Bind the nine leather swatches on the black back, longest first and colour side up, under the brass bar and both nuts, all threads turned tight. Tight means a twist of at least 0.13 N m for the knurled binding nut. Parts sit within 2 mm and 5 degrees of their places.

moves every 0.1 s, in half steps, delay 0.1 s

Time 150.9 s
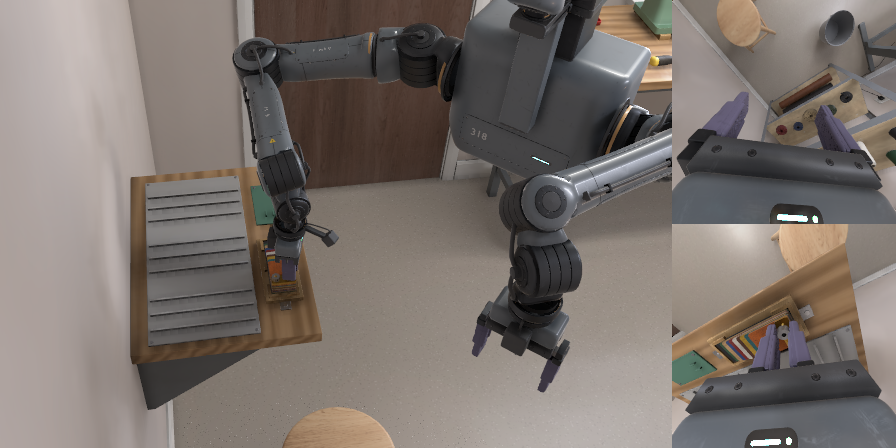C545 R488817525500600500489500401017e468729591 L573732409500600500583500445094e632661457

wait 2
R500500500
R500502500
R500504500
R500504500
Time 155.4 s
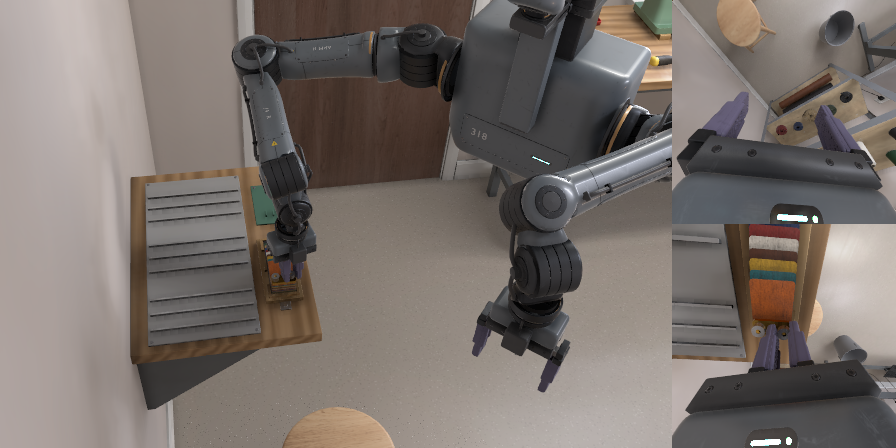C545 R488819525500600500598500522017e468726590 L573732409500600500583500445094e632661457

R500502500500618500500
R500500500500614500500
R500500500500606500500
R498502500500592500500e500502502
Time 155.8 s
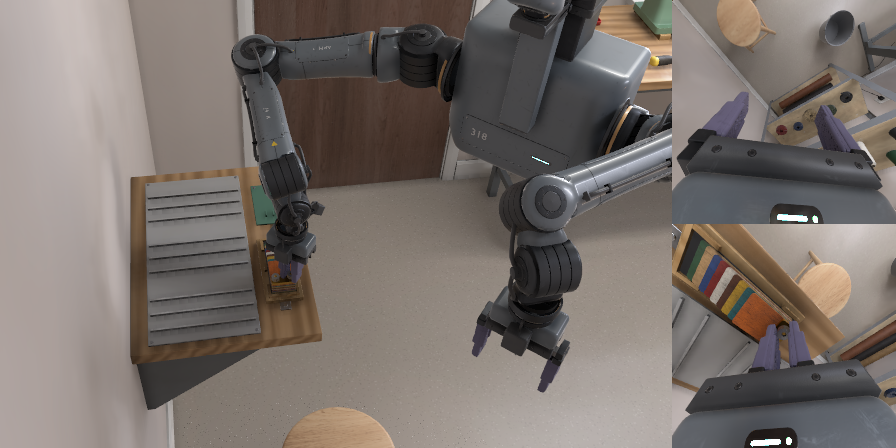C545 R488819525500600500579500439017e468727590 L573732409500600500583500445094e632661457

R500500500500554500500
R500500500500520500500
hold
hold
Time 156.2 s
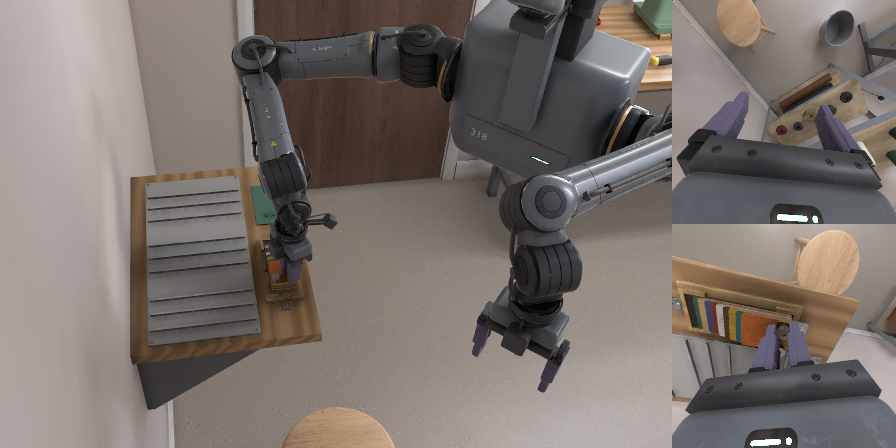C545 R488819525500600500554500416017e468727590 L573732409500600500583500445094e632661458

R500500500500500500510
R500500500500500500504
hold
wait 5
R500500500500492500500
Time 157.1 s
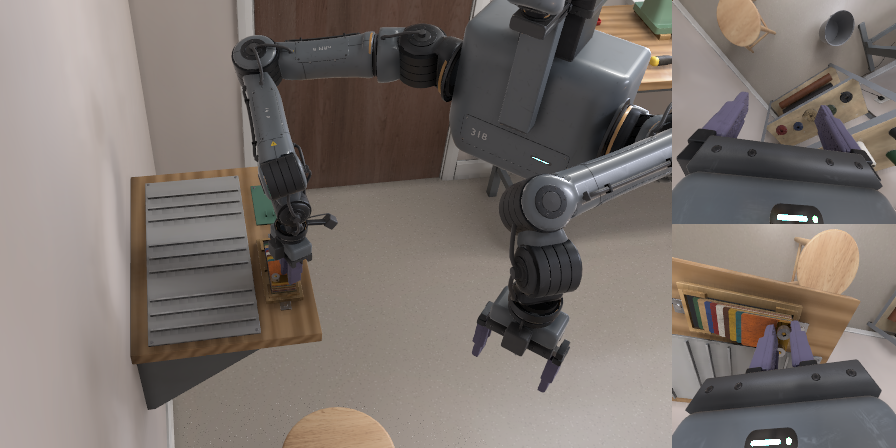C545 R488819525500600500554500416021e468727590 L573732409500600500583500445094e632661458

R500494500500460500500
R502488500500424500500e498486500
R500490500500400500500e497476494
R500496500500388500500e497478494
